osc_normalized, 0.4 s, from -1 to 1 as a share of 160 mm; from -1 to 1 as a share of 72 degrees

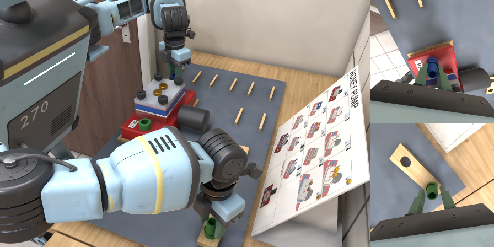R 598 -104 55, -1 0 -100, 86 -51 0, 38. L 314 353 104, 0 0 -100, 87 -50 0, 23. Base. Camera 678 -472 626, -29 73 -62, 93 38 1

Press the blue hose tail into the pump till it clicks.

[-0.001, 0.000, -0.031, 0.000, 0.000, 0.000, 0.31, 0.000, 0.000, 0.000, 0.000, 0.000, 0.000, 0.69, 0.000, 0.000, 0.000]
